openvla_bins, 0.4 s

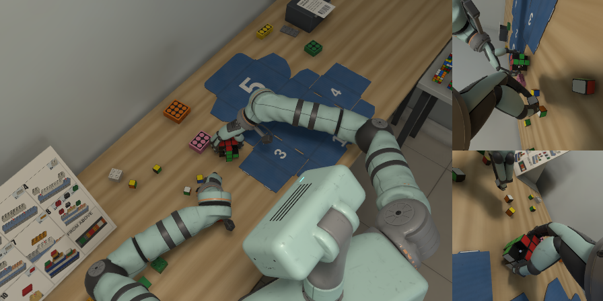R 7 -9 1363, -1 54 84, -100 7 -5, 54, tips 10 7 104, 21 74 105, 6 74 106. L -64 108 1273, -48 29 83, -38 79 -49, 7, tips 13 -24 104, 13 -50 106, 5 -38 53. Base. Camera 1185, -1 -54 -84

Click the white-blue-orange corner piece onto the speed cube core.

128 130 132 140 127 129 226 129 117 127 128 136 128 128 137 128 175 143 146 129 123 135 0 127 134 130 126 122 130 128 128 128 128 128 128
